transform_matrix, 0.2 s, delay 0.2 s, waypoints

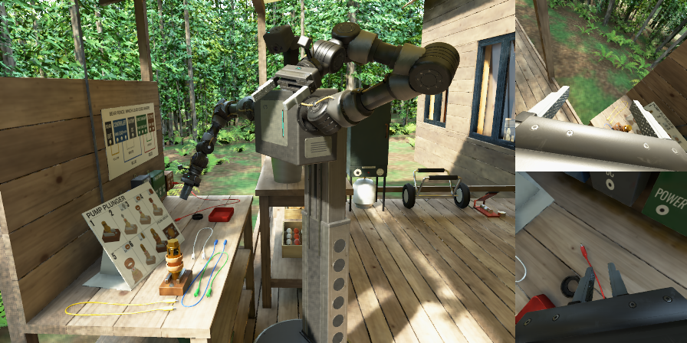R 370 -566 920, 52 16 -84, 31 -95 1, 25. L 390 471 1438, 86 11 -50, 21 -97 15, 110. Base. Camera 818 1271 1471, -42 -88 -23, -90 44 -3
right matrix: 0.797 0.305 0.522 0.370 0.260 -0.952 0.159 -0.566 0.546 0.009 -0.838 0.920; gripper: 0.025
left matrix: 0.464 0.209 0.861 0.390 0.231 -0.967 0.110 0.471 0.855 0.148 -0.497 1.438; gripper: 0.110
base: 0.000 0.000 0.000

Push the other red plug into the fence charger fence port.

right matrix: 0.739 0.465 0.487 0.386 0.392 -0.885 0.250 -0.520 0.548 0.006 -0.836 0.901
left matrix: 0.464 0.209 0.861 0.391 0.232 -0.967 0.110 0.471 0.855 0.149 -0.497 1.438
